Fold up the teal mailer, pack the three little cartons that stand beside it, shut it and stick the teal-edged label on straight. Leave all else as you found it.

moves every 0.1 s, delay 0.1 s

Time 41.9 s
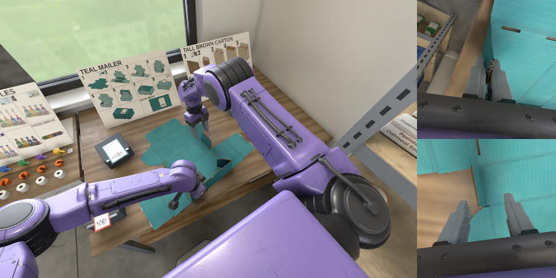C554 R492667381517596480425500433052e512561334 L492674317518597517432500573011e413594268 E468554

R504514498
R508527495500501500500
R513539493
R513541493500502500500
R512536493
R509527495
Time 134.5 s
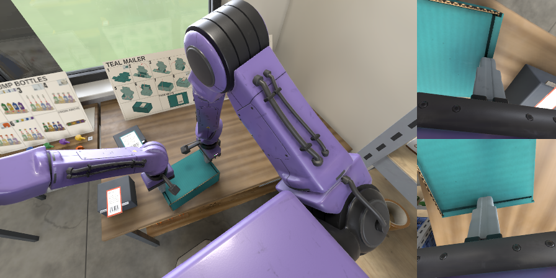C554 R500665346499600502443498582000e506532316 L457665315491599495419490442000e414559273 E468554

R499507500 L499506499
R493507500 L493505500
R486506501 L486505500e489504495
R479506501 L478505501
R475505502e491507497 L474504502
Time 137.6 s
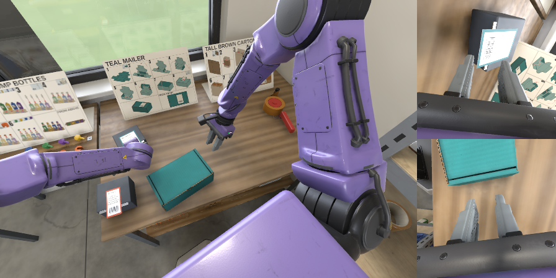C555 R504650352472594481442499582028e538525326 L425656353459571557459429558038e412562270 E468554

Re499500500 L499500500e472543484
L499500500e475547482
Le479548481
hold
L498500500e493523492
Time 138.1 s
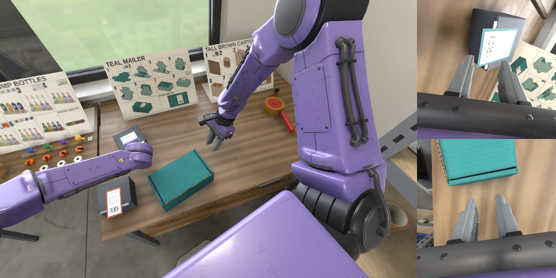C555 R504650353472594481442499582028e538525327 L426657353459571557458430558038e402578265 E468554

Le496511495
hold
hold
hold
hold
L496508505
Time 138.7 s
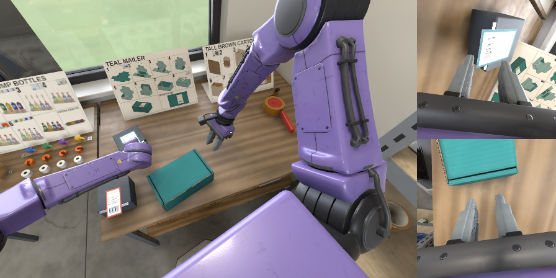C555 R504650353472594481442499582028e538525326 L425656353459571557459429557038e400583262 E468554

L491515511
L487522516
L486523518
L488519515
L491514511
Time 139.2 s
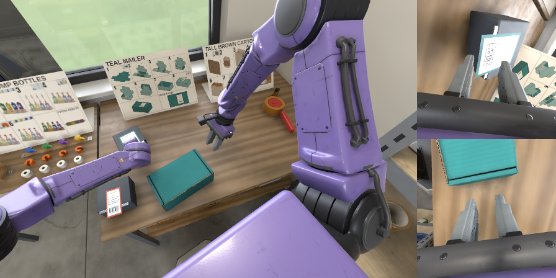C555 R504650352472594481442499582028e538525326 L421662358458571557458430558038e402586264 E468554

L495508506501501500500
L497504503
hold
L500500500500500500462
L500500500
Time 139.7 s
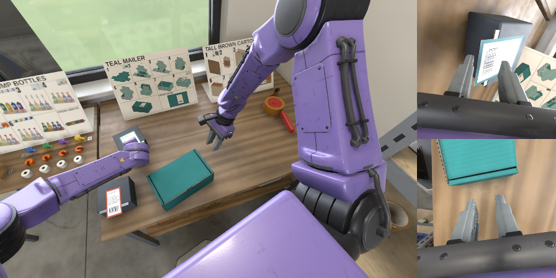C555 R504650353472594481442499582028e538525327 L420665360459571558459429557029e404588265 E468554

hold
hold
hold
hold
hold
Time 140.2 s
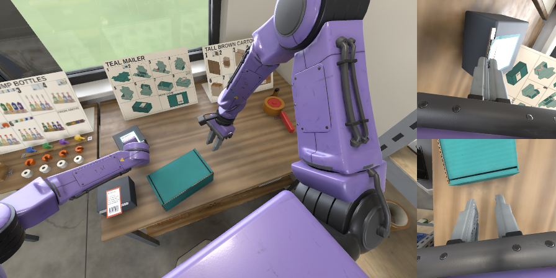C554 R504650353472594481442499582028e538525327 L419664361458569559459428556003e404587265 E468554

hold
L499505500
L499501501
L498494501
L497485503e496493499
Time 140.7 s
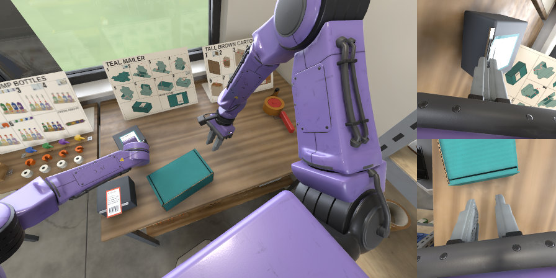C554 R504650353472594481442499582028e538525327 L419663361458569559459428556002e403587265 E468554

L497478504e495490499
L495468506e493486497
L493462509
L492460511
L492461512
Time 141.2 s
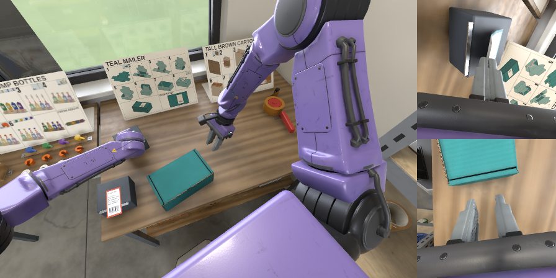C554 R504650353472594481442499582028e538525327 L418653363459570558459429557000e402583264 E468554

L493459510
L497459506e495481497
L509462497e496483498
L523469487e497487499
L539480478e500487499
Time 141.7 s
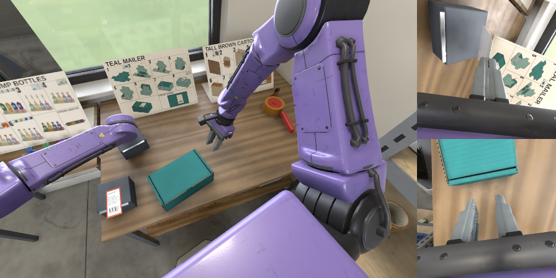C554 R504650353472594481442499582028e538525327 L418637365459571558459429557000e400574263 E468554

L551490471e504493503
L558497467
L561501465
L561501465e516497512
L561501464e520497514
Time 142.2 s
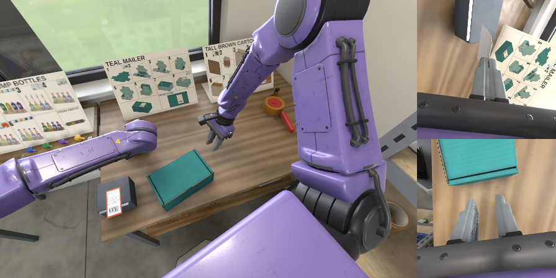C555 R504650353472594481442499582028e538525327 L437634354459571558459429557000e402571265 E468554

L561501465500500500500e523498515
L562502465e527499517
L561502465e532497518
L561501465e534498518
L560503465e539496518
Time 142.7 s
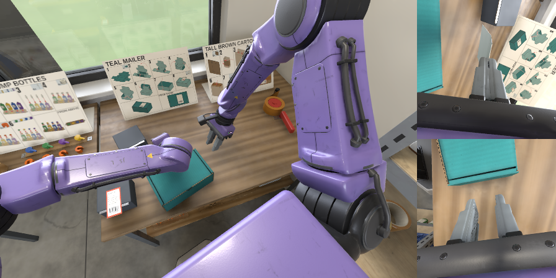C555 R504650353472594481442499582028e538525326 L460634341459570558459429557000e411571271 E468554

L556504467e538499516
L541511476e531503512
L523517486e519509507
L508516495
L501511498
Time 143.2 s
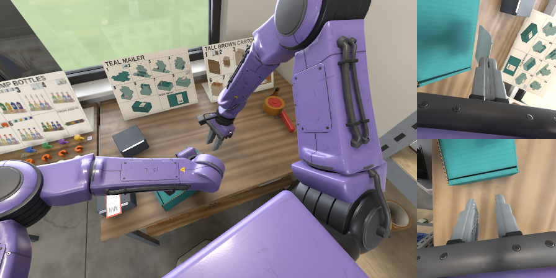C555 R504649353472594481442499582028e538524326 L477637331459570558459429557000e423570277 E468554

L500504499500501500500
hold
L501500500
hold
L500501500
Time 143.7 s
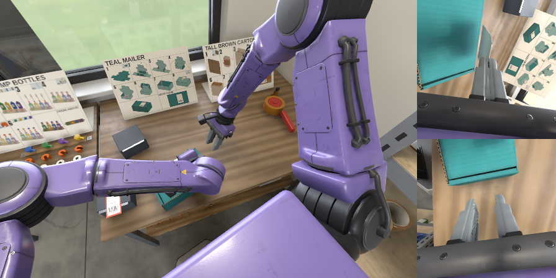C555 R504649353472594481442499582028e538524326 L478639331459570558460429558000e424571277 E468554

R500500500 L500506500
L500512500
L502517497
L505519493
L508522488e508511502
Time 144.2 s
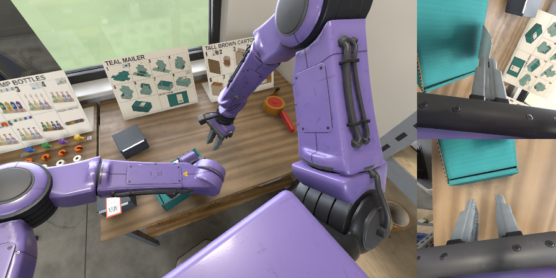C555 R504649353472594481442499582028e538524326 L478642330459570558460429558000e425572277 E468554

L511525484e510516502
L512528482
L512531483
L509531487
L507530490
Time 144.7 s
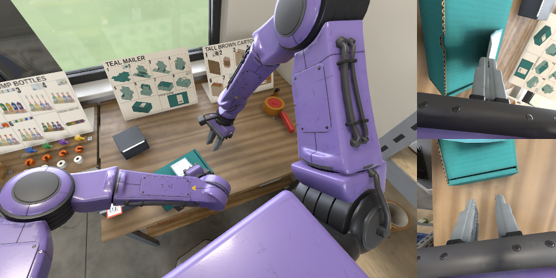C555 R504650353472594481442499582028e538525327 L482654325459570558460429558000e429579278 E468554

L504523494
L502516496e503512499
L501508498e500508499
L501504499500500499514e499506499
L500503499e500502500
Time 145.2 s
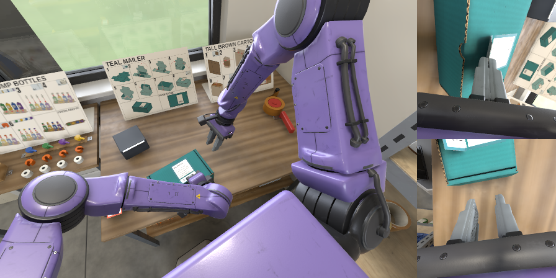C554 R504650353472594481442499582028e538525327 L483660323459570559460428557000e433583278 E468554

L500501500499500500500
hold
L501498499
L504493494e499504499
L507485489e496507498
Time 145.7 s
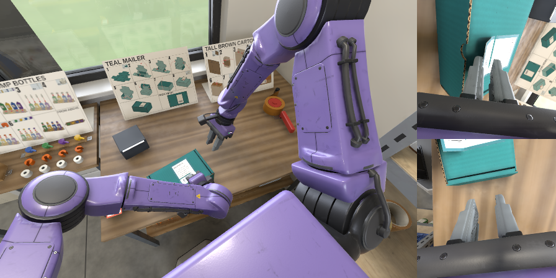C555 R504650352472594481442499582028e538525326 L483661323459570558459429557014e433583278 E468554

L508473487e493503498
R497501497 L504465488e490492499
R481502485 L487466484e479484497
R462505471 L467474479e466477493
R445507459 L450481473e454469488
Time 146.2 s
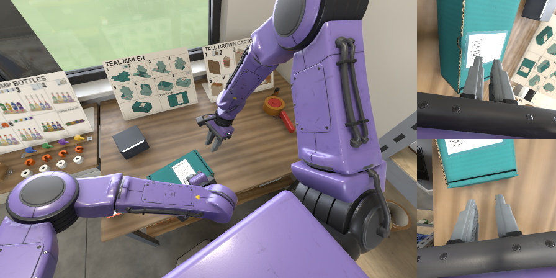C555 R502650351472594481442499582028e537525326 L484650318459571558459429558014e429583277 E468554

R438509454 L442486470e450470483
R440513455 L439487469e447473477
R448519461 L440488469e445478471
R465525473 L441487469e444480465
R481528486 L443488470e448482461
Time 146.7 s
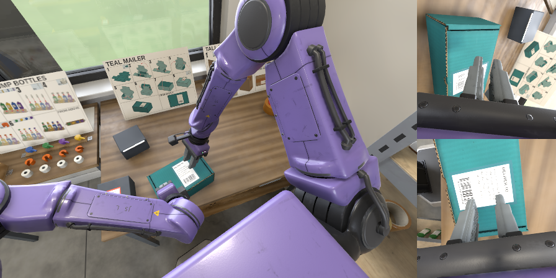C554 R480655335473594481442500582028e524526323 L463645306460570559460429558014e411572271 E468554

R492524495500500501500 L451490474
R498519499 L463493480
R500514500 L478496488
R501511500 L489498494
R501508500
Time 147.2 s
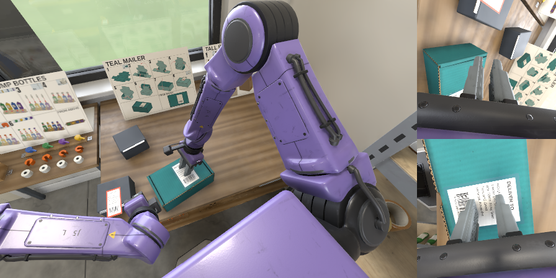C554 R477664332472594481442499582028e520534327 L447641298459570558459429558014e395566258 E468554

R501505500
R501497500
R501490500
R500488500
R500490500499500500540
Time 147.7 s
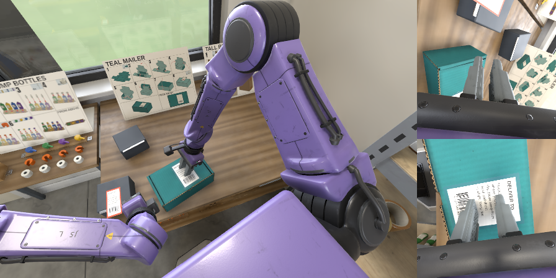C555 R477663332472594481442499582028e521534327 L446641297459570558459429558014e394566256 E468554

R500496499500500500540
R500502499500500500540
R500506501500500500518 L500500500
R500509501
R500510500
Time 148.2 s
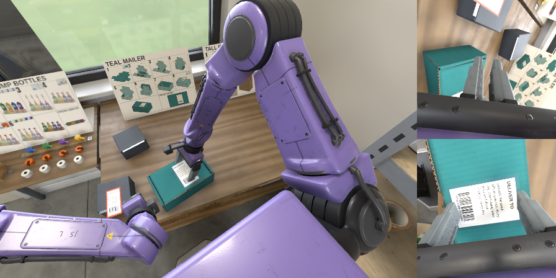C555 R477662332472594481442499582086e521533326 L446641297459570558459429558014e394566257 E468554

R500510499
R500508499
R500505499
R500498499
R502488501
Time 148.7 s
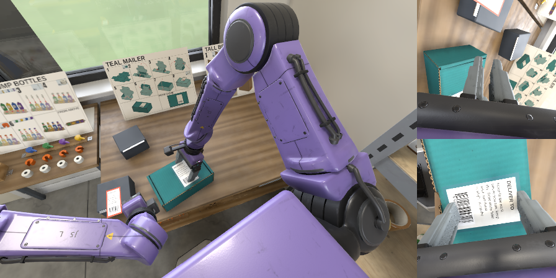C554 R477664333471594482442498582086e521535328 L446641298459570558460429557014e393566257 E468554

R512478507
R523469515
R533465521
R537466524
R532472522
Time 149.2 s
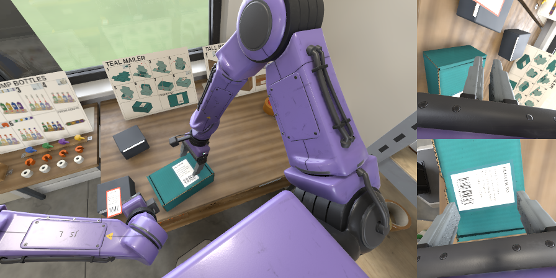C554 R484655337471594481442499582086e525528325 L446641298459570558459429557014e394566257 E468554

R524479517 L500500501
R514488510
hold
hold
hold
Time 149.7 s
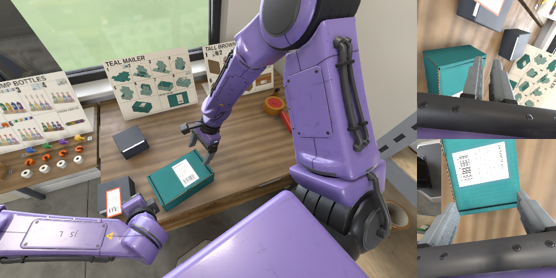C554 R491648342471594481442499581086e532522322 L446641298459570558459429558014e394566257 E468554

hold
L500500500500500500540
L500500500500500500540
L500500499500500500540
L500500500500500500539
hold
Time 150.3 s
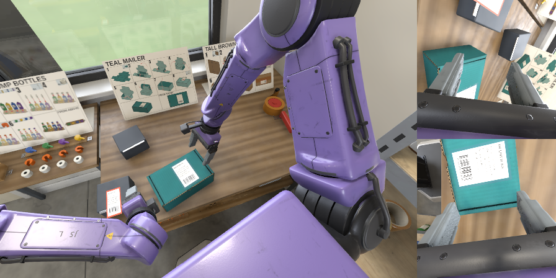C555 R491648342472594481442499581086e532522322 L446641297459570558459429558094e394566257 E468554

L500500500
hold
hold
hold
hold
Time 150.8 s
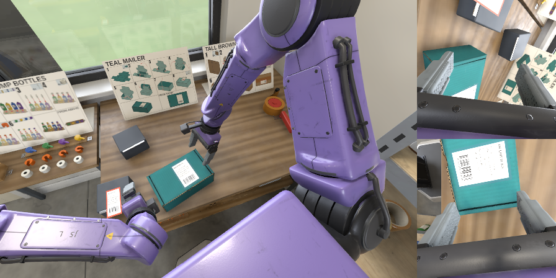C555 R491648342472594481442499581086e532522322 L446641297459570558459429558093e394566257 E468554

hold
hold
hold
hold
hold
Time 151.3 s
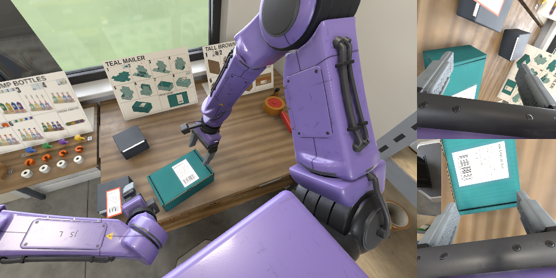C555 R491648342472594481442499581086e532522322 L446641297459570558459429558093e394566257 E468554

done
